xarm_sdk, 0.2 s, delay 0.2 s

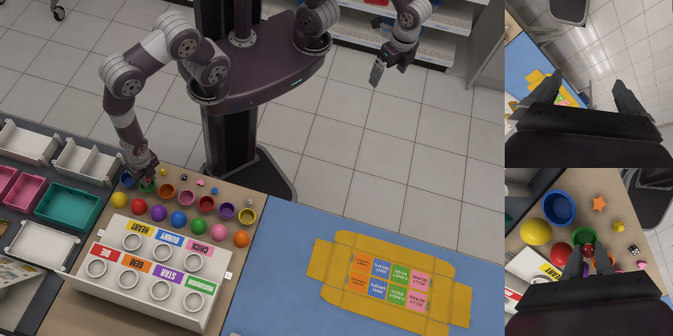R 83 -451 71, 0 1 -100, -25 97 1, 25. L 324 256 424, 0 0 -100, 0 100 0, 94. Base. Camera 850 -556 1405, -41 28 -87, 52 85 3
right.set_servo_cartesian([83.1, -450.8, 70.6, 179.5, 0.2, -165.5])
right.set_gripper_position(222)
left.set_servo_cartesian([323.7, 255.9, 424.1, 180.0, 0.0, 180.0])
left.set_gripper_position(850)
base.move(0.0, 0.0, 0.0)

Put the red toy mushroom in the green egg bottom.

right.set_servo_cartesian([80.0, -457.3, 59.3, 179.5, 0.2, -165.5])
right.set_gripper_position(147)
